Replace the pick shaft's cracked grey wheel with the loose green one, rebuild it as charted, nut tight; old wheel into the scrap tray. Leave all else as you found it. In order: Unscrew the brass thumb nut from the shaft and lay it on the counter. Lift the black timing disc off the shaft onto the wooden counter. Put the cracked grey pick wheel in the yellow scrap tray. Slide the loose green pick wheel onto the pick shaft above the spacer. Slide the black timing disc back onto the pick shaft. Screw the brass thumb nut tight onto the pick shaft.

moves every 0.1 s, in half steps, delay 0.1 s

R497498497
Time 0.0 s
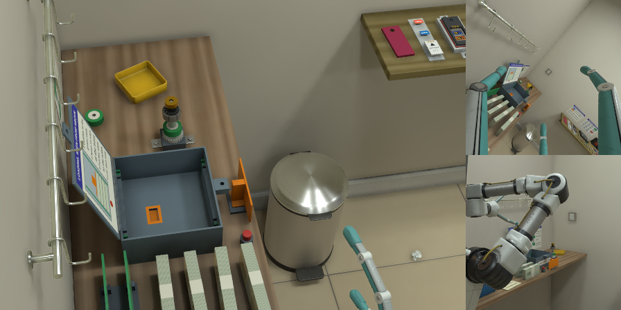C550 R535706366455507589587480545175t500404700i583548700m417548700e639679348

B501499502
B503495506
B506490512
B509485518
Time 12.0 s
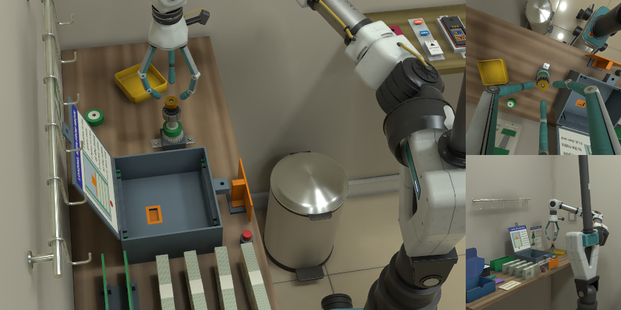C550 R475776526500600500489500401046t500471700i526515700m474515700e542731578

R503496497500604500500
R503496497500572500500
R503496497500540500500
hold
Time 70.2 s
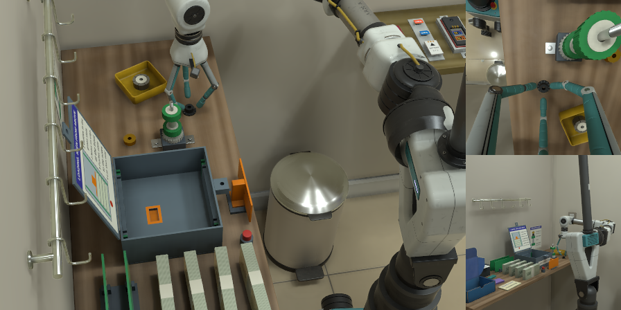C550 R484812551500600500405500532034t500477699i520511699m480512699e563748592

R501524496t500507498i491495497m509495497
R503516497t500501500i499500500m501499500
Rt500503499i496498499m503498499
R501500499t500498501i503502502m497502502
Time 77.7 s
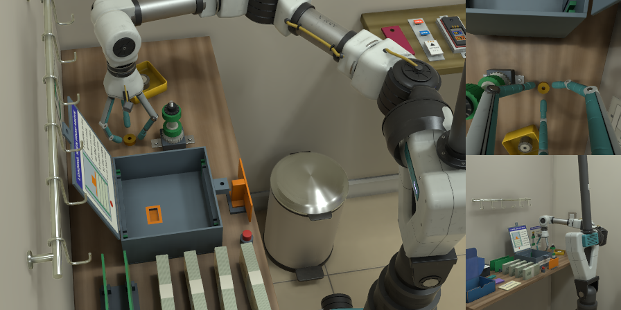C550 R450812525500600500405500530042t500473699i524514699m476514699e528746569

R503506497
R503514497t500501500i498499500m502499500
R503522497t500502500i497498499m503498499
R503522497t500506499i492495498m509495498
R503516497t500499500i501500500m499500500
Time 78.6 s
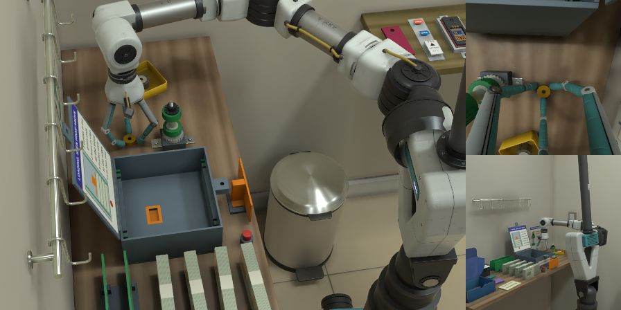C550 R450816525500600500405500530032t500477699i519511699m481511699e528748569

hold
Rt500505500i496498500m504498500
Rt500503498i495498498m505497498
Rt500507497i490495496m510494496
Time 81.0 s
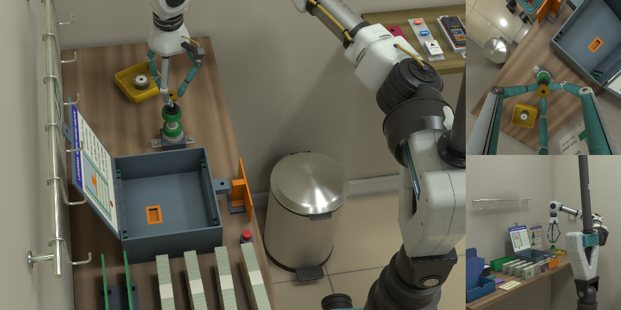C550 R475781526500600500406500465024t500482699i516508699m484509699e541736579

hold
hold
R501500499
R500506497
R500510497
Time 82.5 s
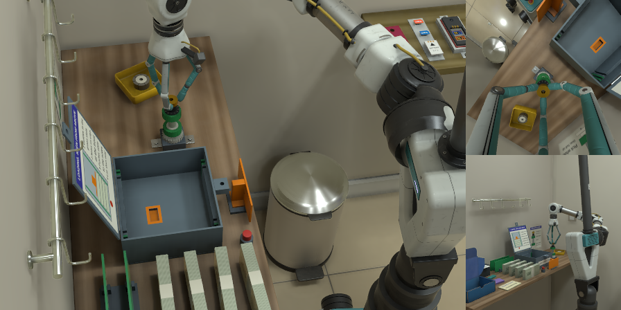C550 R475784526500600500407500464024t500482699i516508699m484509699e541737579

R501500499500596500500
R501500499500620500500
R501500499500636500500e506494503
R501500499500640500500i487495496m512491496
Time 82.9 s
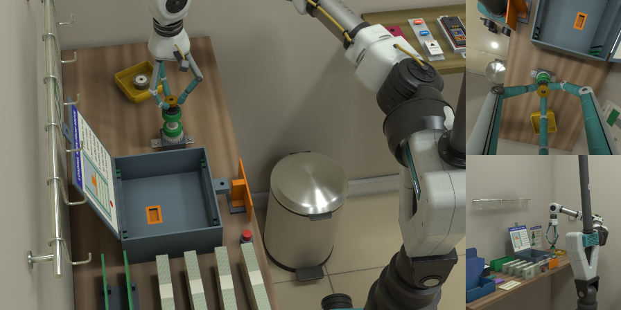C550 R475784526500600500402500519024t500482699i517508699m485510699e541737579

R503500497500642500500
R504500499500642500500
R504500499500642500500
R504500499500642500500
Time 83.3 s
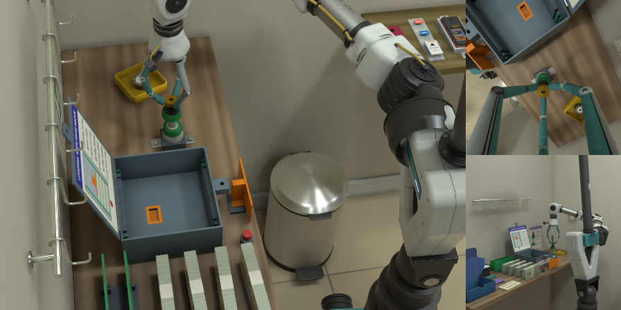C550 R475784526500600500448500585024t500482699i517508699m484509699e542736579

R503500497500642500500e507494504
R503500497500642500500
R503500497500640500500
R503500497500640500500
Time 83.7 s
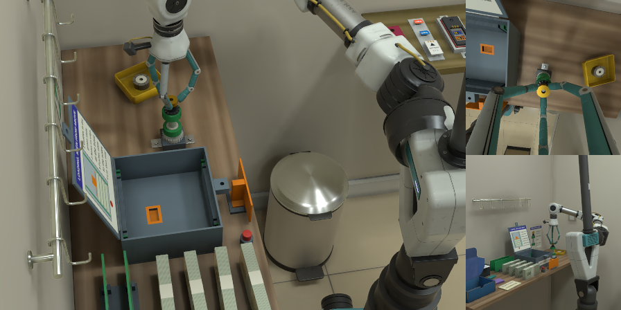C550 R475784526500600500529500596024t500482699i517508699m484509699e542735580

R503500497500640500500
R503500497500642500500
R503500497500642500500e501496501
R503498497500642500500
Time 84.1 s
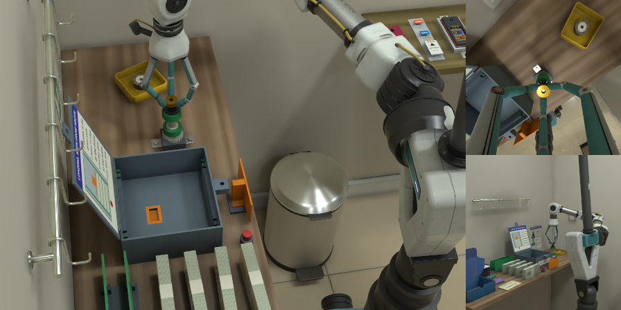C550 R475784526500600500585500553024t500481699i517508699m485509699e542735580

R503498497500642500500
R503498497500640500500
R503498497500640500500e506492503
R501500499500640500500
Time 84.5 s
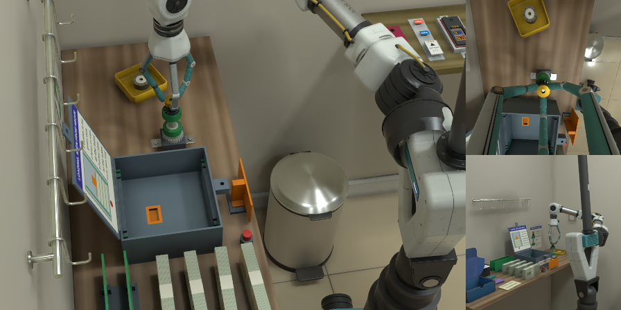C550 R475784526500600500593500462024t500481699i517508699m484509699e542734580

R501498499500642500500
R501500499500642500500
R501498499500642500500
R501498499500640500500e503496503
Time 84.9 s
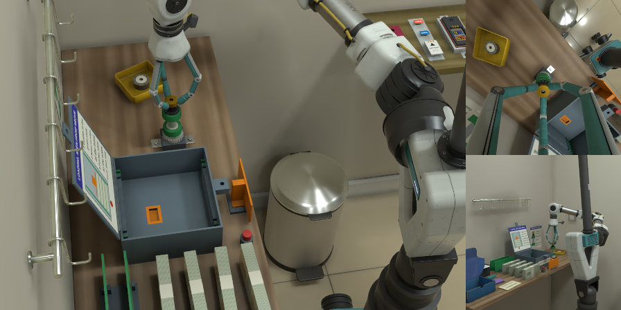C550 R475784526500600500534500406024t500481699i517508699m484509699e543733580

R501498499500640500500
R501500499500636500500t500506499i490496497m509494497
R501500499500612500500t500502499i496499499m503498499
R501498499500580500500t500499500i501500500m499500500
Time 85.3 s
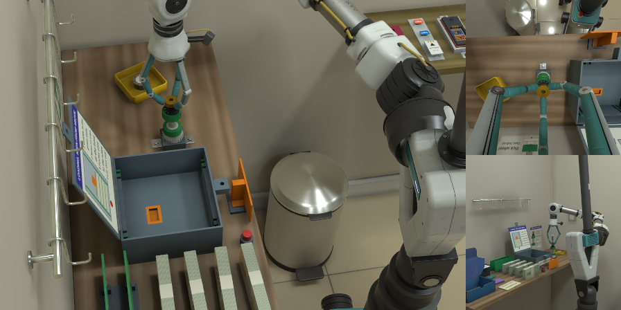C550 R475784526500600500455500411024t500481699i517508699m484509699e543732580

R501498499500544500500t500499500i501501500m499501500
Rt500498500i501501500m498501500
R503498497
hold
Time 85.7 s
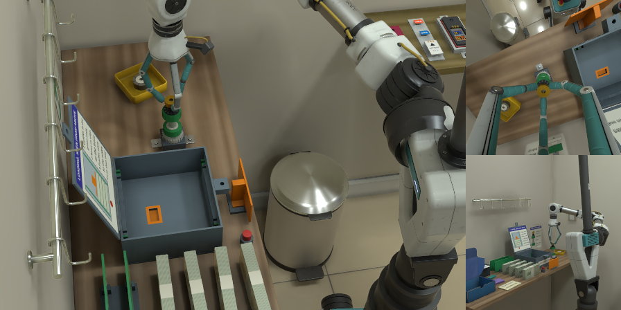C550 R475785526500600500433500426029t500479699i519509699m482510699e543732580

hold
R503498497500472500500t500498500i502502500m497501500
R501498499500442500500
R501498499500404500500t500498500i502502500m498501500
R501496499500380500500m499501500
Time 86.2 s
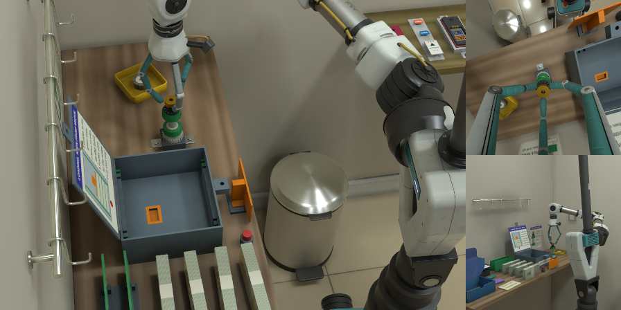C550 R475785526500600500443500418034t500477699i520511699m480511699e543733580

R503496497500366500500e503500503
R503496497500362500500i500501500
R503498497500360500500
R503498497500360500500
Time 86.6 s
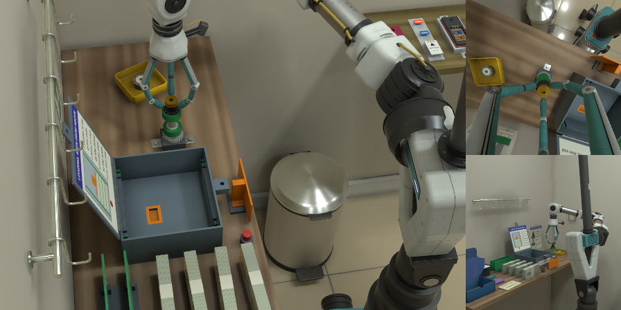C550 R475785526500600500503500400036t500476699i521512699m479512699e543733580

R503498497501360501500
R503498497501360501500
R503496497500358500500e503502503
R501496499500358500500
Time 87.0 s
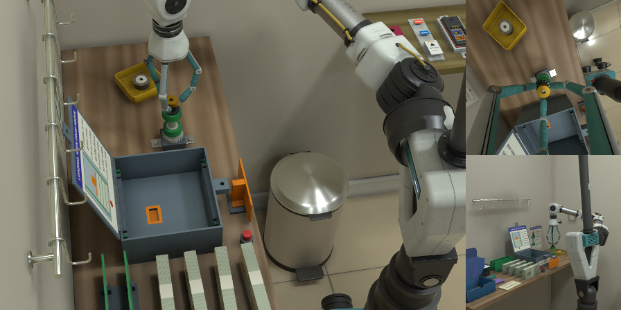C550 R475785526500600500582500443036t500476699i521512699m479512699e542734579

R501496499500360500500
R503496497500360500500
R503498497500360500500
R503498497500358500500e504506504
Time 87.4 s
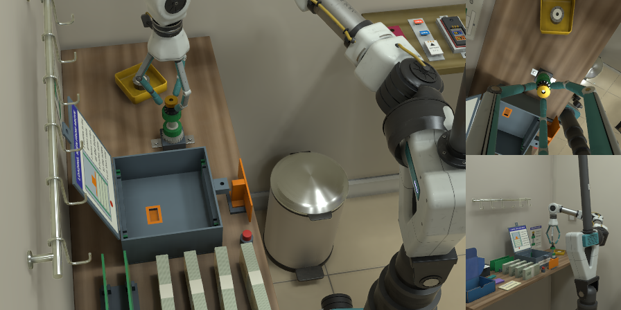C550 R475784526500600500599500513036t500476699i521512699m479512699e542735579

R503498497500360500500
R503498497500360500500
R503496497500360500500
R501498499500358500500e503504503
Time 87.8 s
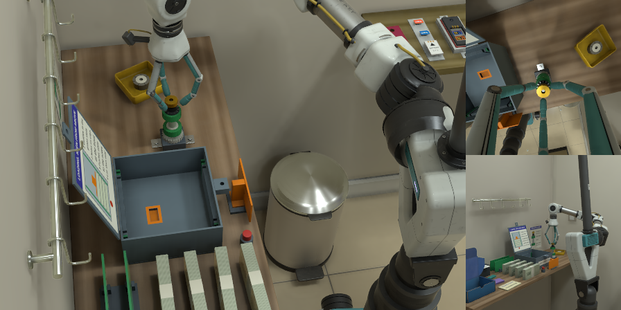C550 R475785526500600500549500587036t500476699i521512699m479512699e542735579

R503498500500358500500
R501496499500360500500
R503496497500360500500
R503498497500360500500
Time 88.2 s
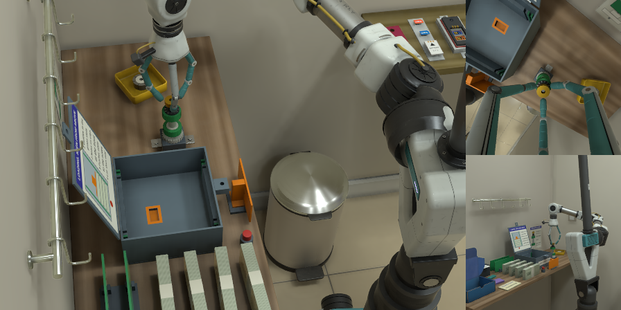C550 R475785526500600500468500595036t500476699i521512699m479512699e542736579

R503498497500360500500e503504503
R503498497500360500500
R501496499500360500500
R503498497500364500500t500501500i498499500m502499500
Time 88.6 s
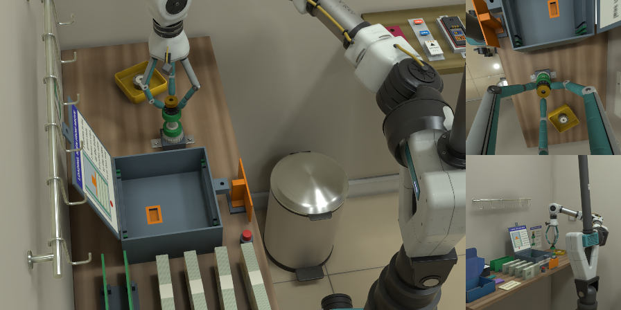C550 R475785526500600500413500549036t500476699i521512699m479512699e542737579

R503498497500388500500t500504500i496498500m504498500
R503498497500420500500m504498500
R501496499500456500500t500503500i497498500m504498500
Ri498498499m503498499
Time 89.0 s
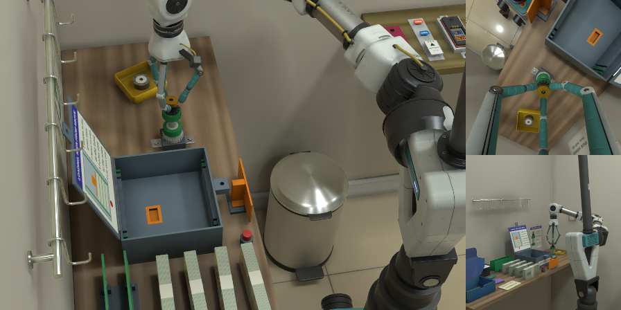C550 R475785526500600500404500472029t500479699i518511699m482511699e541738579

Rt500505499i493496498m508495498
Rt500508497i489493496m511494496
hold
R503498497500504500500t500507498
R503496497500528500500
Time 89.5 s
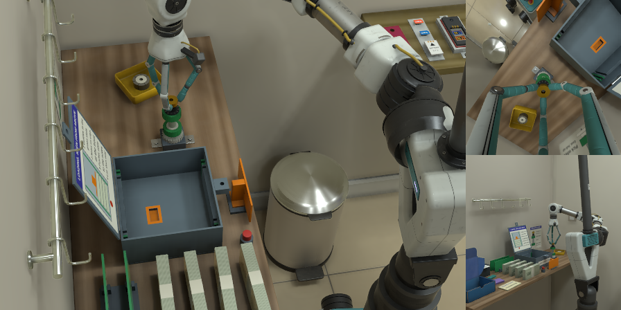C550 R475785526500600500407500464024t500481698i516509699m484509699e541738579

R503496497500558500500e506492503
R503496497500594500500i489495497
R503496497500620500500
R503498497500634500500
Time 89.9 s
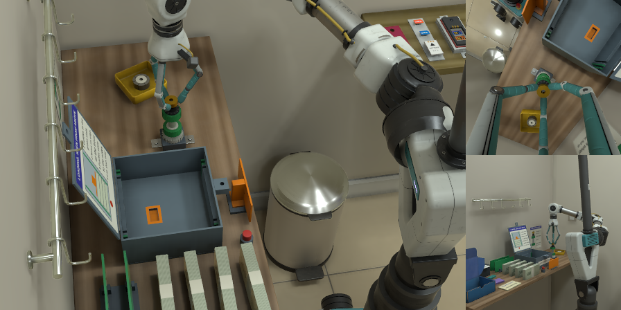C550 R475785526500600500400500492024t500481698i517509699m484509699e541737579

R503498497500640500500i488495496m510493496
R503496497500640500500t500508498
R503496497500640500500i488494496m511493496e506494503
R503496497500640500500
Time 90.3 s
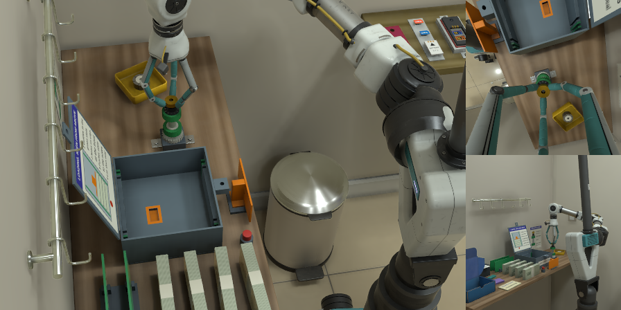C550 R475785526500600500425500566024t500481698i516509699m484509699e541737580

R504496499500642500500
R503498497500642500500
R503498497500642500500
R503498497500640500500e501496501
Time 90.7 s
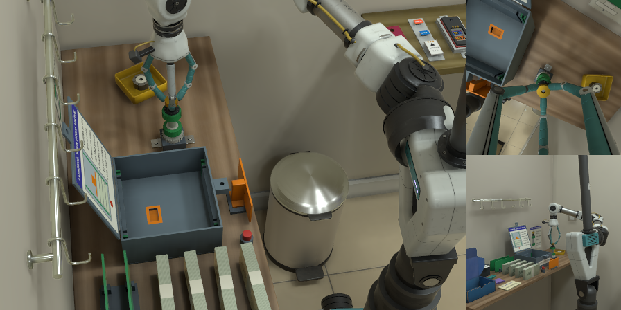C550 R475785526500600500499500600024t500481698i516509699m484509699e542736580

R503498497500640500500
R503496497500640500500
R503496497500640500500
R503498497501642499500e504494501
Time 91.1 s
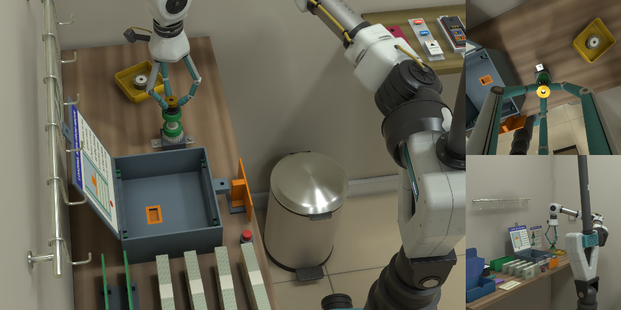C550 R475785526500600500565500576024t500481698i516509699m484509699e542735580

R503498497501642499500
R503496497500642500500
R503498497500640500500
R503498497500640500500
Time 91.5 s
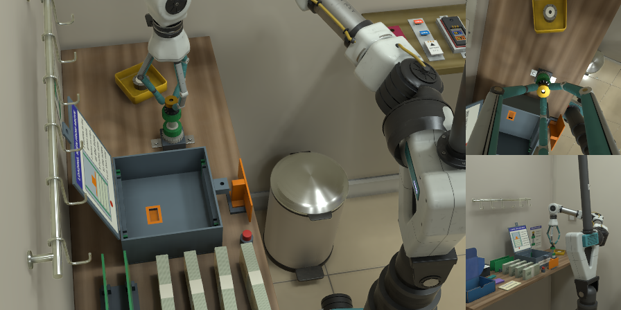C550 R475785526500600500600500502024t500481699i516509699m484509699e542734580

R503498497500640500500e501494501
R503496497500642500500
R503496497500642500500
R501498499500642500500
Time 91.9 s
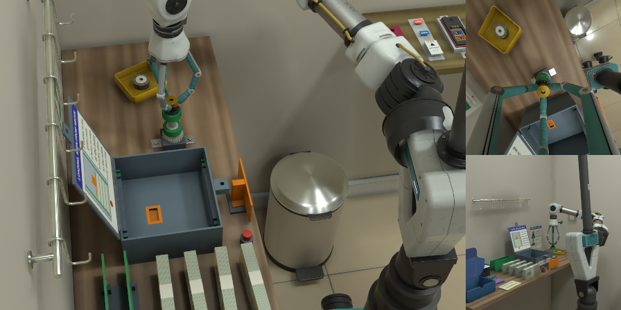C550 R475785526500600500561500421024t500481699i516509699m484509699e543733580

R501498499500640500500
R503498497500640500500e503496503
R503498497500636500500t500506498i490496497m509495497
R503496497500610500500t500502499i497499499m503498499
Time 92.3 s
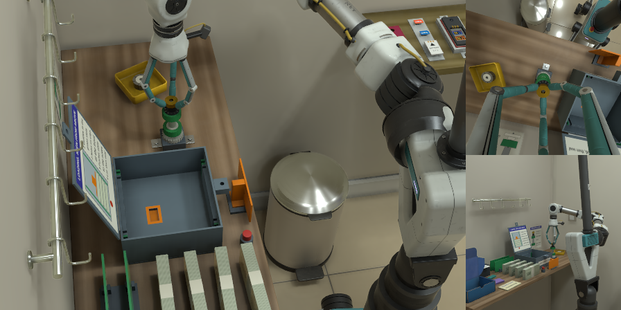C550 R475785526500600500482500402024t500481699i516509699m484509699e543733580

R503496497500580500500t500499500i501500500m499500500
R501496499500544500500t500499500i501500500m499501500
Rt500499500i501501500
hold
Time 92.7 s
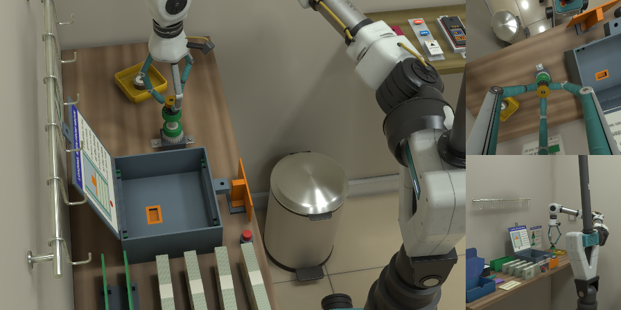C550 R475785526500600500434500425027t500479699i518509699m483510699e543732580

hold
R503498497
R503498497500496500500t500498500i501501500m498501500
R503498497500474500500
R503498497500444500500t500499500i502501500m498501500
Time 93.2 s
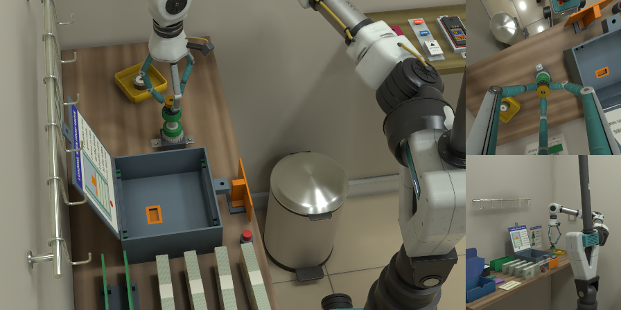C550 R475785526500600500433500426031t500478699i519511699m481511699e543732580

R501498499500410500500t500499500i502501500m498501500e500502503
R501498499500386500500
R501498499500372500500t500499501
R503498497500366500500t500499501
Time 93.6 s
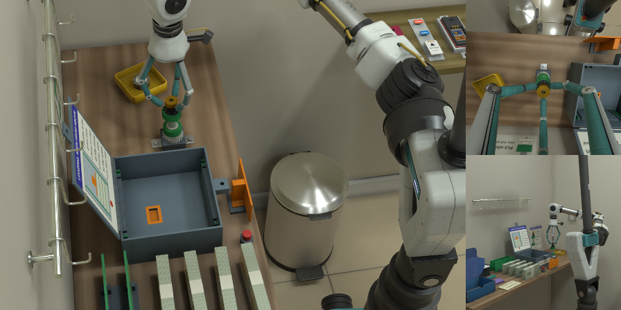C550 R475785526500600500480500402035t500476699i521512699m479512699e543732580

R503498497501364501500
R503496497501364501500e499502501
R503496497501364501500
R503498497500364500500
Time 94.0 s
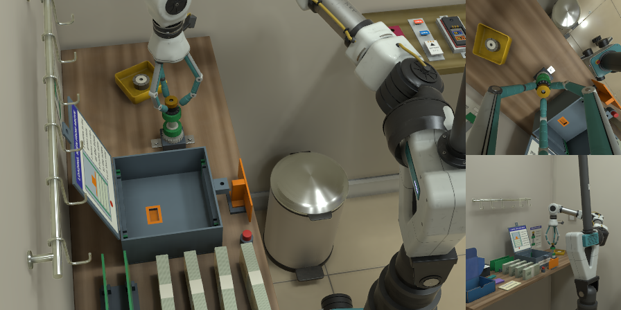C550 R475785526500600500556500417035t500476700i521512699m479512699e543734580

R501496499500364500500
R503498500500366500500
R504498499500366500500e503504503
R503498497500364500500
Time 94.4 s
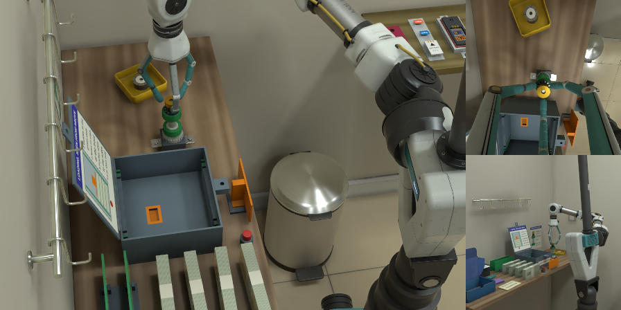C550 R475785526500600500599500483035t500476700i521512699m479512699e542735580

R503498497500364500500
R503498497500364500500
R501498499500364500500
R501496499500364500500e503504503
